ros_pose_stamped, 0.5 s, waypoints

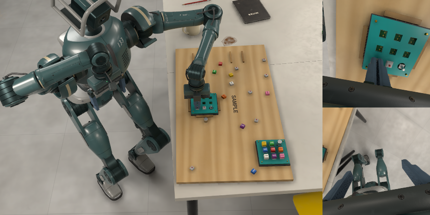R 319 -145 373, 0 0 -100, 0 -100 0, 110. L 366 242 49, 1 0 -100, 68 74 1, 3. Base. Camera 1238 -591 1450, -53 38 -76, 66 75 -8
right_pose: {position: {x: 0.3192, y: -0.1451, z: 0.3734}, orientation: {x: -1.000, y: 0.000, z: -0.001, w: 0.002}}
right_gripper: {position: 0.1100}
left_pose: {position: {x: 0.3664, y: 0.2423, z: 0.0486}, orientation: {x: 0.363, y: 0.932, z: 0.003, w: 0.002}}
left_gripper: {position: 0.0026}
base: {forward: 0.0000, left: 0.0000, turn_left: 0.000}

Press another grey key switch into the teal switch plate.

right_pose: {position: {x: 0.3217, y: -0.1441, z: 0.3735}, orientation: {x: -1.000, y: 0.000, z: 0.000, w: 0.001}}
left_pose: {position: {x: 0.3664, y: 0.2425, z: 0.0477}, orientation: {x: 0.363, y: 0.932, z: 0.000, w: -0.001}}
left_gripper: {position: 0.0179}
base: {forward: 0.0001, left: -0.0002, turn_left: 0.000}
